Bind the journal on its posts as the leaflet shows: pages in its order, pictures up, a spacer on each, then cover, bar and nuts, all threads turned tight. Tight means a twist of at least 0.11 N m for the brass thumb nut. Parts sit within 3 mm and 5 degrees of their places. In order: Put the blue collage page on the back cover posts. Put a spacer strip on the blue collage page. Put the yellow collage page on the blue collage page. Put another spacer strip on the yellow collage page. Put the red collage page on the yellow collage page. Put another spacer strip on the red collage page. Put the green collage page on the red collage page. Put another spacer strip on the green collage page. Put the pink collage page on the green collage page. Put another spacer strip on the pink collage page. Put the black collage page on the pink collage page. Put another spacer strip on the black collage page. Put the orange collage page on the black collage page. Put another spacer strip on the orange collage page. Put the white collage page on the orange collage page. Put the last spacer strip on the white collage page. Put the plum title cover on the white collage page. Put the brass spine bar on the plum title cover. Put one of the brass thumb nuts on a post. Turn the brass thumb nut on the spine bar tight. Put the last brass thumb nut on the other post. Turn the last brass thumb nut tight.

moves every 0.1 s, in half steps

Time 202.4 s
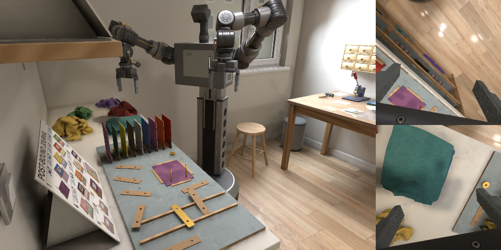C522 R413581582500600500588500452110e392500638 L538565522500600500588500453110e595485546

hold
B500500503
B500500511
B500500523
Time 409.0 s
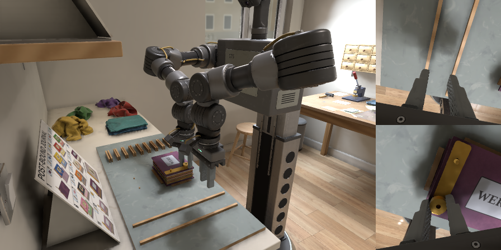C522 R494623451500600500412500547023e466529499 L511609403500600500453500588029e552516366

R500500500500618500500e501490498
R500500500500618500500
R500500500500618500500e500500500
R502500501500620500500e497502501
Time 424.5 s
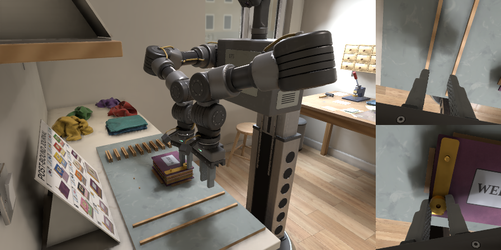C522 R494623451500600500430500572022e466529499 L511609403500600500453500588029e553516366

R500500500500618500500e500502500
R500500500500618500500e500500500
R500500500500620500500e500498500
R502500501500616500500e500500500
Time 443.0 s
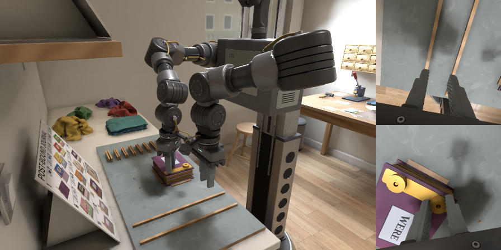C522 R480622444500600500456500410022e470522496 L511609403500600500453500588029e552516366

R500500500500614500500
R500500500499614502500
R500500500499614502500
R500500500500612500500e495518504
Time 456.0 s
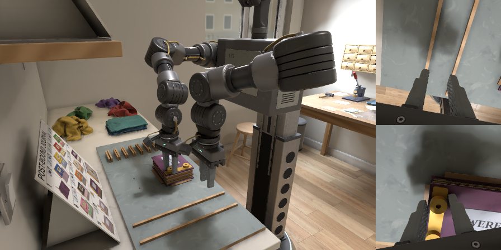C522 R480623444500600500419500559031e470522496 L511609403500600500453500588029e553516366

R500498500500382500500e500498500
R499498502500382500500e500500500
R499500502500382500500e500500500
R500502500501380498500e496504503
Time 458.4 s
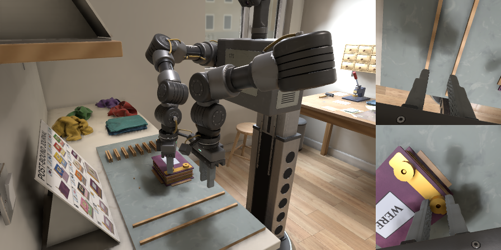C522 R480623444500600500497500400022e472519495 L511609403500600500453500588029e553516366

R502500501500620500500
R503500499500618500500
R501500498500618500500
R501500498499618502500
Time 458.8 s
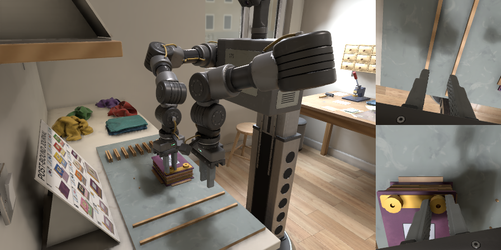C522 R480623444500600500417500444022e469526497 L511609403500600500453500588029e553516366

R500500500499618502500
R500500500500618500500e491520504
R500500500500620500500
R500500500499618502500e499506502
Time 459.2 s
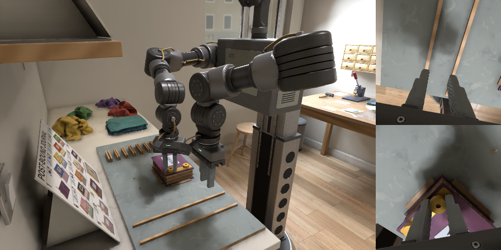C522 R480623444500600500403500524022e467531498 L511609403500600500453500588029e553516366

R500500500499620502500e500498500
R500500500500618500500e498496499
R500500500500620500500e500496500
R500500500500618500500e504496497
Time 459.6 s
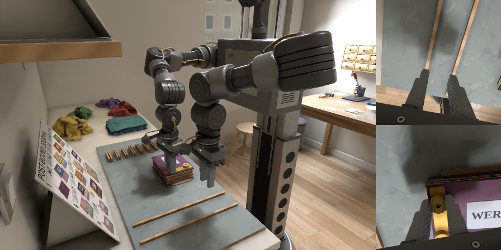C522 R480623444500600500452500587022e467531498 L511609403500600500453500588029e553516366

R500500500500620500500e500498500
R500502500500620500500e498498499
R500500500502620501500e502502496
R500500500502620501500e500502496
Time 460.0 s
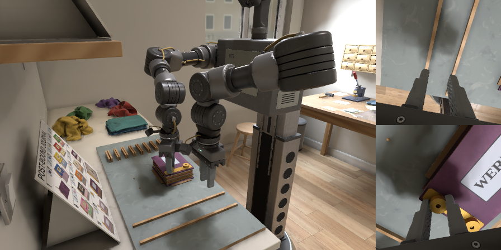C522 R480623444500600500533500594022e467530498 L511609403500600500453500588029e553516366

R500502500500620500500e500502500
R500502500500618500500e498504499
R500502500500618500500e498500499
R500502500500620500500e498504499
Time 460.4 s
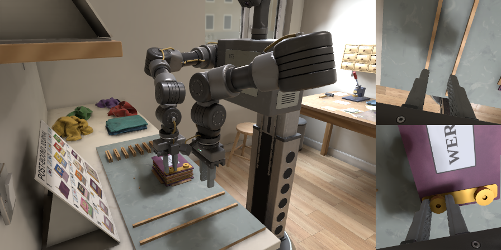C522 R480623444500600500592500539022e467531498 L511609403500600500453500588029e553517366

R500502500500620500500e500502500
R500502500500618500500e499498497
R500502500500618500500e500502500
R502502501500620500500
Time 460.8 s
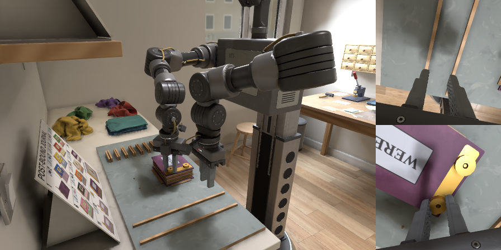C522 R480623444500600500595500468022e467531498 L511609403500600500453500588029e552516366

R502502501500590500500
R502502501500544500500
hold
hold
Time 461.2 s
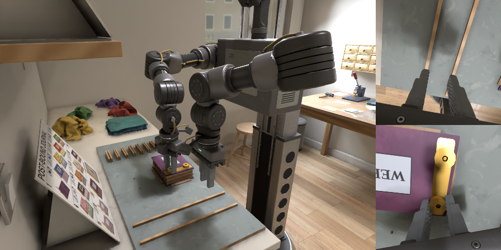C522 R480623444500600500574500433022e467534499 L511609403500600500453500588029e553516366

hold
R500500500500500500500
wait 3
R500500500500500500510
hold
hold
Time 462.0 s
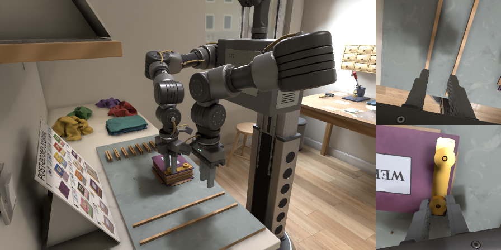C522 R480623444500600500573500432030e467534499 L511609403500600500453500588029e553516366

hold
R500500500500494500500
R502500501500456500500
R501500503500414500500
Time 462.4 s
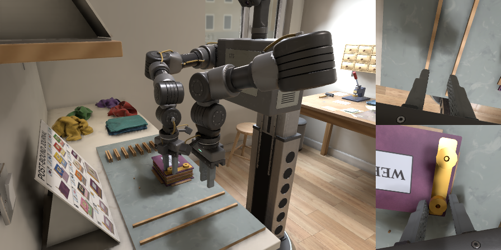C522 R480623444500600500580500441032e467533499 L511609403500600500453500588029e553516366

R499500502500388500500
R500500500500382500500e508468493
R500500500500380500500
R502498501500380500500
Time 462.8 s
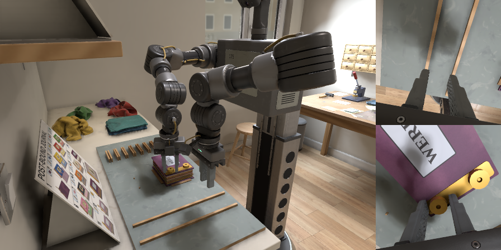C522 R480624444500600500600500506032e468528497 L511609403500600500453500588029e553517366

R500498500500380500500e514462489
R500500500500380500500e511468492
R499500502500382500500e507484495
R500500500500382500500e500498500
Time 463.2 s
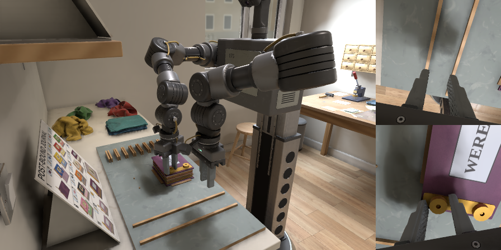C522 R480623444500600500553500585032e470522496 L511609403500600500453500588029e553516366

R500500500500382500500e496506503
R500498500500382500500
R500500500500382500500e500498500
R500498500500382500500e500502500
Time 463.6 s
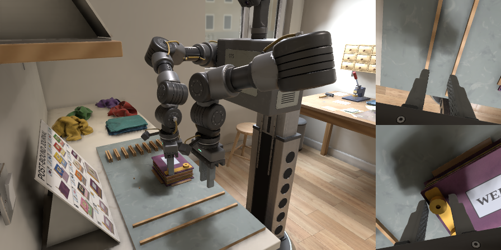C522 R480623444500600500473500596032e470522496 L511609403500600500453500588029e553516366

R500500500500382500500e496506503
R499500502500382500500e500500500
R500500500500380500500e500498500
R500500500500382500500e500500500
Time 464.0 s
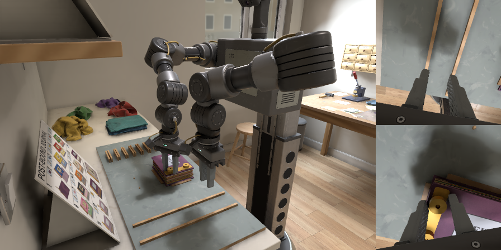C522 R480623444500600500410500544032e470522496 L511609403500600500453500588029e553516366

R500500500500382500500e500502500
R500500500500382500500e496502503
R500500500500382500500e500498500
R500500500500382500500e500498500
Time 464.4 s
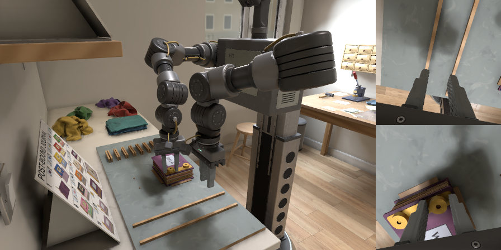C522 R480623444500600500407500464032e470522496 L511609403500600500453500588029e553516366

R502500501501380498500e500500500
R502498501501380498500e500502500
R499500502500382500500
R499500502500382500500e506482497
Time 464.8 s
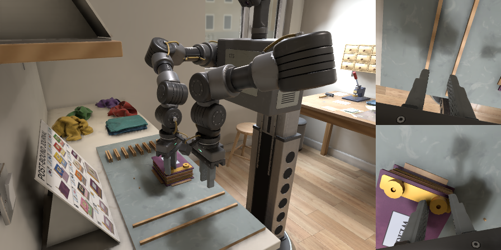C522 R480623444500600500455500411032e471522496 L511609403500600500453500588029e553516366

R500498500500382500500
R500500500500386500500
R500500500500422500500
hold
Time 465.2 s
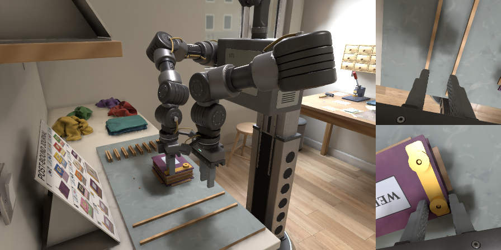C522 R480623444500600500533500406032e473517494 L511609403500600500453500588029e552516366

hold
hold
R499500502500500500486
hold
hold
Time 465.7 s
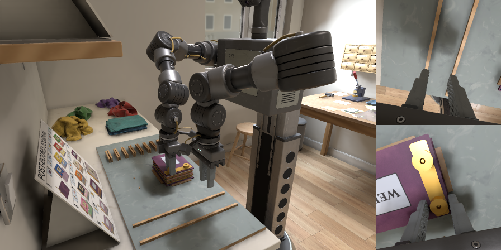C522 R480623444500600500539500408031e473517494 L511609403500600500453500588029e552516366

hold
hold
hold
R500500500500522500500
R500500500500564500500
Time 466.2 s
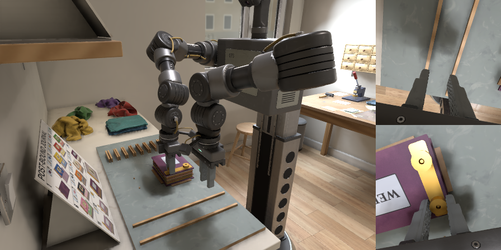C522 R480623444500600500534500406024e473517494 L511609403500600500453500588029e553516366

R500500500500598500500
R500500500500612500500
R500498500500602500500
R500498500500574500500
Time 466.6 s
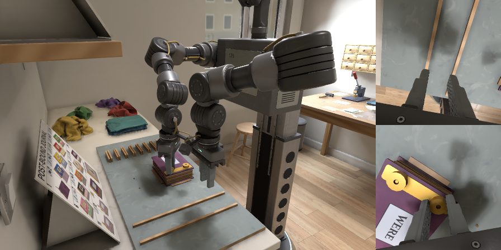C522 R480623444500600500465500406024e470523496 L511609403500600500453500588029e553516366

R500498500500548500500
R500498500500538500500
R500498500500538500500
R500498500500538500500
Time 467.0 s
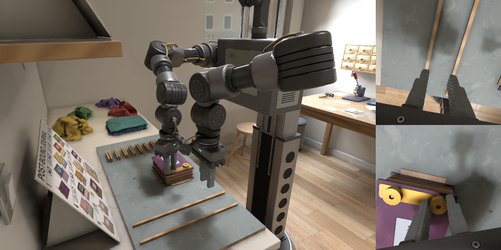C522 R480623444500600500440500420024e469525497 L511609403500600500453500588029e553516366

R500498500500552500500
R500498500500580500500
R500498500500604500500
R500498500499614502500e491524504
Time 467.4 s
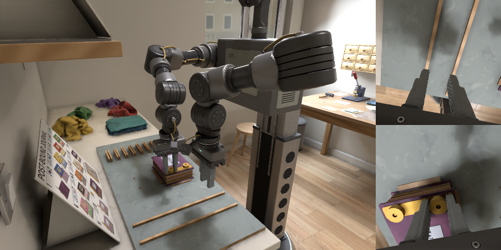C522 R480623444500600500407500464024e468529498 L511609403500600500453500588029e553516366

R500498500499614502500e496510503
R500498500500614500500e500496500
R500498500500614500500
R500498500500616500500e498496499
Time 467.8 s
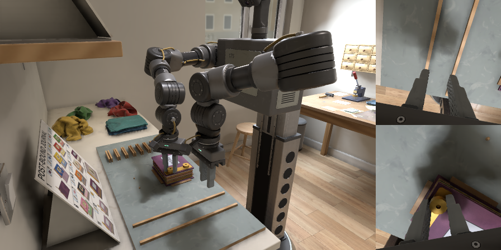C522 R480623444500600500405500533024e467531498 L511609403500600500453500588029e553516366

R500498500500614500500e498496499
R500498500500616500500e498496499
R500498500501618503500e500500496
R500498500502616501500e502502496
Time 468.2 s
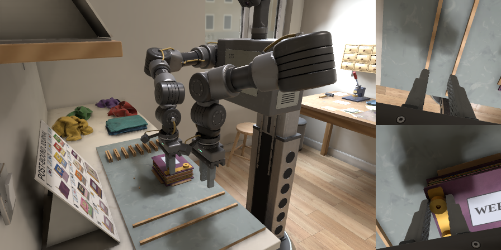C522 R480623444500600500458500591024e467531498 L511609403500600500453500588029e553516366

R500498500500616500500e498496499
R500498500500616500500e500496500
R500498500500602500500e498494499
R500498500500572500500
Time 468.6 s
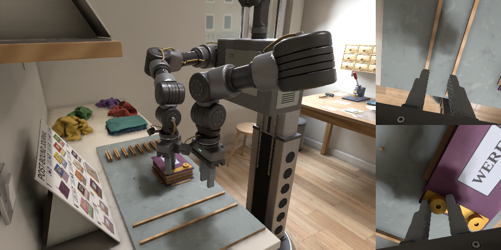C522 R480623444500600500544500590024e467531498 L511609403500600500453500588029e553516366

R500498500500542500500
R500498500500522500500
R500498500500514500500
R500498500500512500500
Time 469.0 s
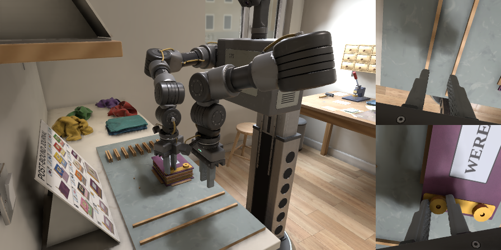C522 R480623444500600500562500578024e467532498 L511609403500600500453500588029e553516366

R500498500500512500500
R500498500500512500500
R500498500500516500500e499494497
R500498500500522500500e502486496
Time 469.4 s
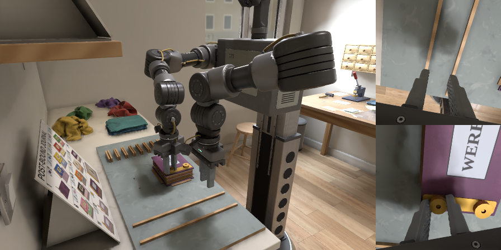C522 R480623444500600500569500572024e467532498 L511609403500600500453500588029e553516366

R500498500500530500500
R500498500500534500500
R500498500500534500500
R500498500500532500500e500498500
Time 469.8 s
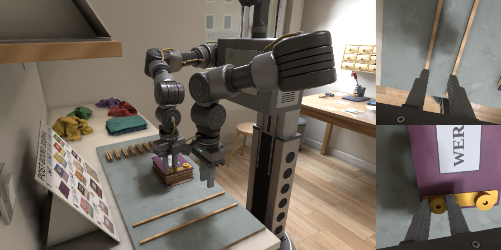C522 R480623444500600500582500557024e467532498 L511609403500600500453500588029e552516366

R500498500500530500500
R500498500502522501500e503488495
R500498500500514500500
R500498500499510502500
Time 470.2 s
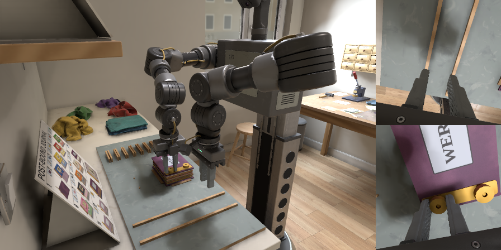C522 R480623444500600500591500541023e468530498 L511609403500600500453500588029e553517366

R500498500500510500500
R500498500500512500500
R500498500500516500500
R500500500500522500500
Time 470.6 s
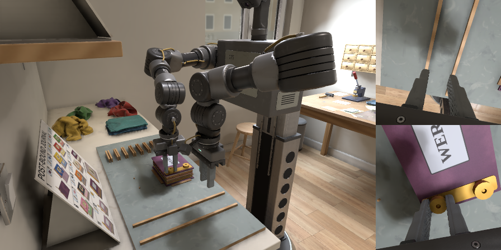C522 R480623444500600500594500534023e467531498 L511609403500600500453500588029e553517366

R500500500500530500500
R499500502500534500500e498496499
R500500500500494500500e501496498
hold
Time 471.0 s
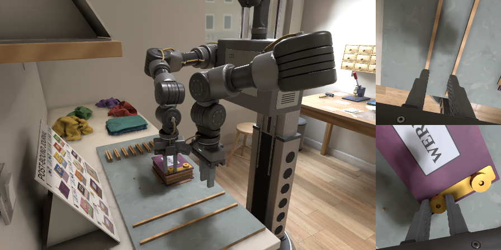C522 R480623444500600500598500519022e467531498 L511609403500600500453500588029e553516366

hold
hold
hold
R500500500500514500500e498498499
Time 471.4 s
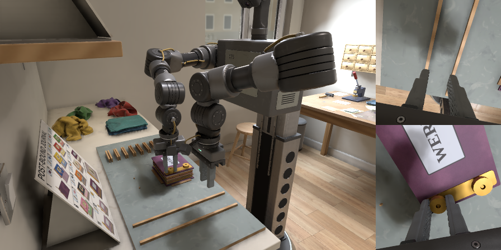C522 R480623444500600500597500525022e467531498 L511609403500600500453500588029e553517366

R500500500500530500500e501490498
R500500500500538500500
R500500500500536500500
R500500500500524500500
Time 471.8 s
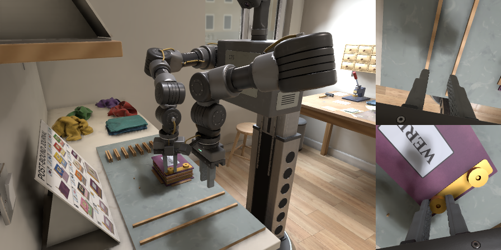C522 R480623444500600500600500500022e467531498 L511609403500600500453500588029e553517366

hold
hold
R500500500500500500510
hold
hold
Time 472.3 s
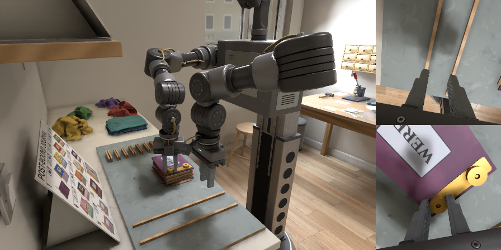C522 R480623444500600500600500499025e467531498 L511609403500600500453500588029e553517366

hold
R500498500
R499490502
R497480505500498500500
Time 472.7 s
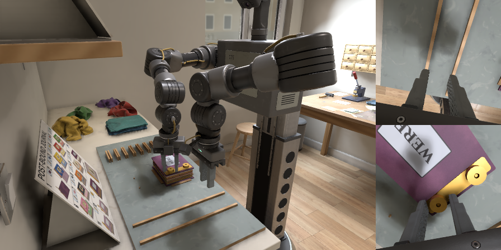C522 R480622444500600500600500499032e467531498 L511609403500600500453500588029e553517366

R491468518500488500500e487456516
R482458534500478500500e478442529
R474458559500464500500e463444550
R467466580501454498500e451456569
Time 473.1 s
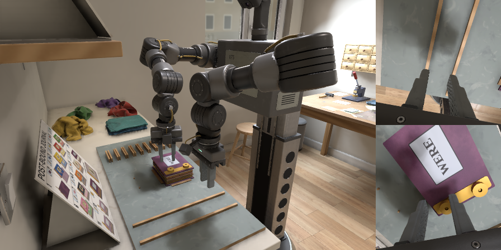C522 R476615452500600500598500518032e463522504 L511609403500600500453500588029e553517366

R464476596501450498500e446462582
R467484602501452498500e451466585
R467488607500452500500
R469486603500452500500
